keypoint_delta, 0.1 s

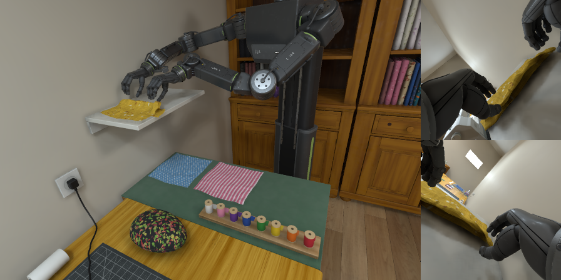R -348 229 945, -31 88 -35, -59 -47 -66, 30, tips 13 18 104, 17 61 106, 4 61 105, -10 61 103, -23 62 92. L -232 229 845, -43 84 -33, 66 55 51, 22, tips 12 -22 104, 18 -57 106, 3 -58 105, -10 -58 102, -23 -60 92. Base. Camera 673, -4 45 89, 100 9 0

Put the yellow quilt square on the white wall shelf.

R500500500497498497503502503t500500500i500500499m500500500r500500500l500500501 L493513494499501500493495496t500501501i500500500m500500500r500500500l500500500 B500500500
